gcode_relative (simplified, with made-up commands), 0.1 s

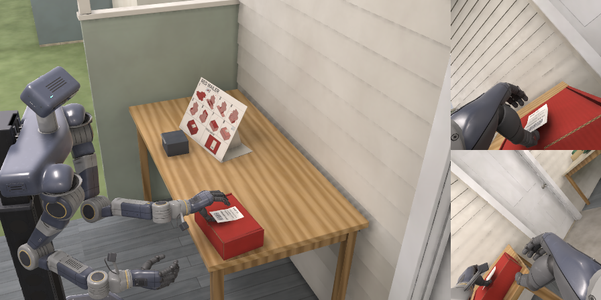R 388 -278 907, 67 73 -8, 74 -68 0, 41, tips 15 19 125, 21 74 126, 4 75 125, -12 75 122, -27 77 109. L 600 -37 905, 69 21 -69, -66 -20 -72, 64, tips 16 -4 123, 21 -85 125, 4 -80 126, -12 -83 122, -29 -84 110. Base. Camera 388 -1496 2085, 13 84 -52, 99 -15 0

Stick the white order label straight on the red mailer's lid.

T1 G91 G1 X0.0 Y0.0 Z0.0 A0.0 B0.0 C0.0 S41.1
T2 G91 G1 X1.2 Y0.9 Z-0.6 A-0.9 B2.4 C0.1 S96.0
T2 M100 (thumb) 0.3 2.7 0.1
T2 M100 (middle) 0.0 -3.7 -0.5
T2 M100 (ring) 0.0 -3.8 -0.8
T2 M100 (little) 0.5 -0.6 -1.0
